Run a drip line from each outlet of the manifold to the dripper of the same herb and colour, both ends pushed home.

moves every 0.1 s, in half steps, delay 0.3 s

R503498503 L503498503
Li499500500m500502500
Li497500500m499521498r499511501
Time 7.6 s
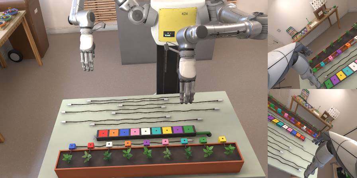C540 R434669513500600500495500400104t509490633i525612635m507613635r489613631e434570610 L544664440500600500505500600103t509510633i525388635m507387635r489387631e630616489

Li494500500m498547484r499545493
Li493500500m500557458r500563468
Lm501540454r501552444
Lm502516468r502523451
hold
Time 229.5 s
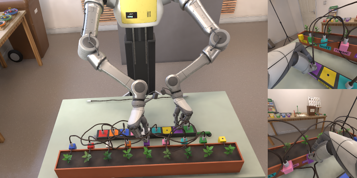C540 R502713417538586466437497422000t516539635i517561636m507549567r488547560e434643509 L545730447473589462423503563000t516462635i518440637m507451567r489453560e606655530

hold
L497500500t504481494
Lt504481494
hold
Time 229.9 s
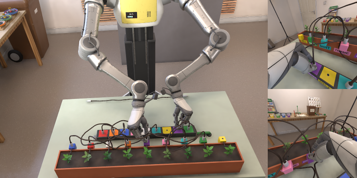C540 R502713417538586465437497422000t516539635i517561636m507549567r488547560e434644510 L545730447473589462423503563001t516462635i519439637m507451567r489453560e605655530

Lt505480494i502520493r500500501
Rt508536484i507465482 Lt505480493i502521492
Rt508536483i507465481 L500502500t505479493i501522492
L500504500t506478492i499524490
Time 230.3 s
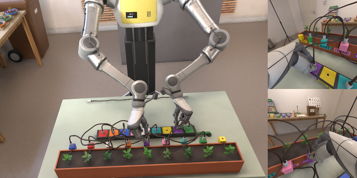C540 R502713417538586465437497422000t516539635i517561636m507549567r488547560e434644510 L545730447473589462423503563001t516462635i519439637m507451567r489453560e605655530

L499506499t506474490i497527488
R500510503 L499510499t508470488i499530486
R500512503 L499512501t508467486i504532485
R499514504 L500514503t509464484i507535483
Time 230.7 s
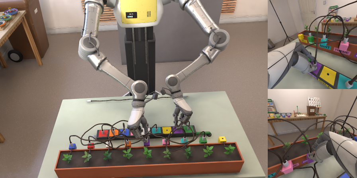C540 R502713417538586465437497422000t517539635i517561636m507549567r488547560e434644510 L545730447473589462423503563000t516462635i521440637m507451567r489453560e605655530

R500518503 L500518503t509461482i508538481
R500520503 L499518501t509461482
Lt509461482
Lt509461482
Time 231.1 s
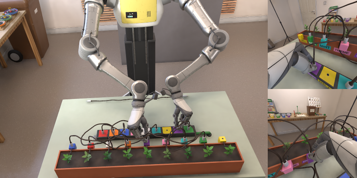C540 R501714417538586465437496423000t517539635i517561636m507549567r488547560e435645510 L545732447473588462423504563000t516462635i517440637m507451567r489453560e605656531

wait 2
R500508503 L499506501
R500506503t506527490i505472487 L499502501t507470488i506529487
R500504503t502509498i501490497 L499500501t502490497i501510497
R500502503t500500499i500501500 Lt500501500i500499500
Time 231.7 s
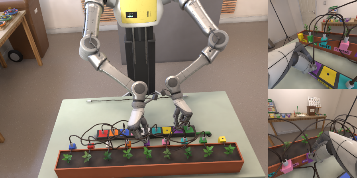C540 R502715417538586465437496422000t517540635i517561636m507549567r488547560e435645510 L545732447473588462423504563000t516462635i517440637m507451567r489453560e605657531

Rt500500499 L499498501
R499498504i500501500 L499494504
R492484509t500499500 L505482510t500500499i500499500e507488495
R485468516t500498500i500502499 L509470519t500502500i500498500e518480498
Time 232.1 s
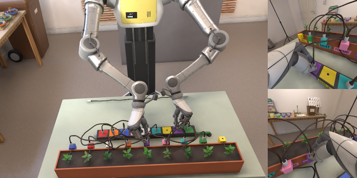C540 R502715417538586466437497422002t516538635i517563637m507549567r488547560e435645510 L545732447473589462423503563003t516464636i517438637m507451568r489453560e605656531

R472448528t499495500i499505499m500498503r500498503e453468492 L517450532499500499500t499505499i499494498m500501503r500501503e533472506
R462438539500498503500i499506499m500500505r501497506e437458494 L522438541500502497500t499506499i499492498m500501504r500503506e542466511
R450446552503496508500i499503500m500499505r501497507e431456499 L526442548505504491500t499503499i499494499m500501508r500503507e542462511
R442464563508494515500m500497505r500499506e432460503 L522458553508508485500t500499500i500498500m500501504r500502507e534464507
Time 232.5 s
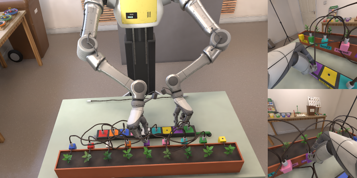C540 R500711419538586466437497422005t516536635i517564636m507549567r488547561e428642509 L546728449473589462423503563005t516465635i517437637m507451568r489453561e609653531

R435486574511490524500m499498505r500500505e438464506 L517478556512514478500i500501500m500500502
R433504579514488529500m499499504r500500503e442468510 L511494556513516474500m500500502r500500503
R430516585514486532500t500501500e450474511 L507504558516518471500
R430520588514486535500m500500502e455474511 L507506558517520470500m500500502
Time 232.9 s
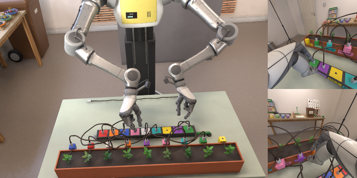C540 R489702430532589469440494421009t515532635i516569636m507546574r489544569e413633510 L552718459478591466426507566011t515469635i516430636m507453574r489457569e617645533

R430522588514486535500m500500502e461476510 L507508558516520468500m500500502
R430520588514486535500m500500502e462476512 L507508558514518470500m500500502
R432520587516486533500m500501502e468480511 L507508558516518471500m500500502
R430522588517486535500e471482511 L507508558517518470500m500500502
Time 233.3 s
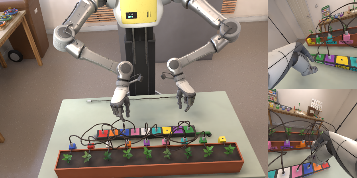C540 R475705447513597479449488415008t516533635i516569636m507546577r489544571e403627512 L554719471494597478437513577009t516467635i516431635m507453576r489457571e618642532

R430524588516486536500e478488509 L505508559517518470500m500500502
R432522587516486536500m500501501e476492511 L507506558514518470500
R430522588516486536500e479496511 L508504559514518470500
R432524589514486535500e482500511 L507500558516518471500
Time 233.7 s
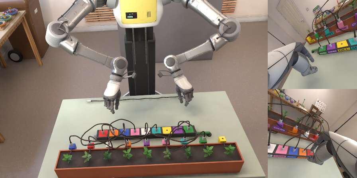C540 R460709465492599489461486409008t516533635i516569636m507546579r489544571e396624515 L557721484513598488451517586009t516467635i516431635m507453579r489457571e616641531

R430524588514486535500e488498508 L505500559516518471500
R432524589514488535500 L507500558516518471500
R432524589516488536500 L508502559517518470500
R430526591516486536500e492516509 L508502559517518470500
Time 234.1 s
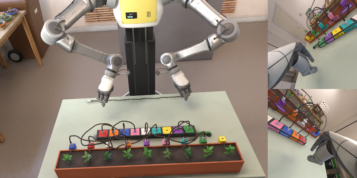C540 R445714483469595495474487404009t516533635i516569636m507547580r489544571e391623518 L559721496532595495467516593009t516467635i516431635m507453580r489457571e614641529

R432526587514486535500e493516507 L505504559514518470500
R436528582513488533500e497524506 L505506556514518470500e468510482
R447534570513488531500e506534503 L504518549516518471500e450496465
R460538553513490528500 L503526535516518471500e433486455
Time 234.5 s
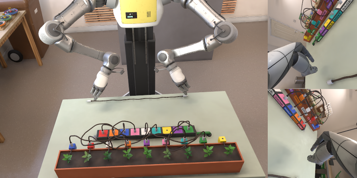C540 R430718501447585500487492401009t516533635i516569636m507547580r489544571e388626520 L561721508551586499483511598009t516467635i516431635m507453580r489457571e610643527

R477538531509492522500 L501528520513514474500e439492463
R491530516506496514500 L500526508509510481500
R499516507502498507500 L500516506505506491500
L502506504503502497500
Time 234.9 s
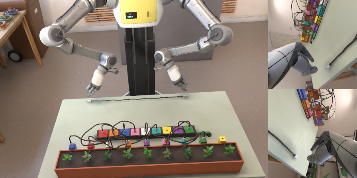C540 R419725514431572502496498400009t516533635i516569636m507547580r489544571e391633520 L563725517568574499498503600009t516467635i516431635m507453580r489457571e598643520

hold
hold
hold
hold
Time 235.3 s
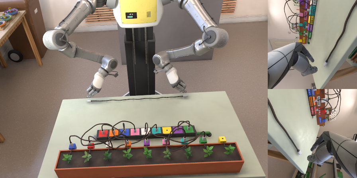C540 R418728515428569501497499400009t516533635i516569636m507547580r489544571e392635520 L563728517572569499502500600009t516467635i516431635m507453580r489457571e596644519

R501500501
L501500501
R501500501
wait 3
R501520501502500515500 L497520503501498484500e438496473
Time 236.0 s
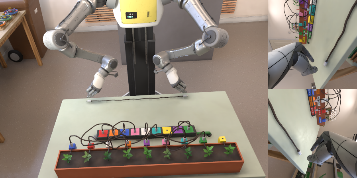C540 R419728515428569502497499400009t516533635i516569636m507547580r489544571e392635520 L563728517572569499501500600009t516467635i516431635m507453580r489457571e596644519

R504540501501498531500 L497542503500496470500e382500457
R506554500502498540500e580570486 L494550497500496462500e360514464
R506552503502498537500e598552479 L496548499500496462500e379526484
R506540503500500524500e580530481 L496540502500498476500e422528499
R504528504e542518492 L499532504e465522506
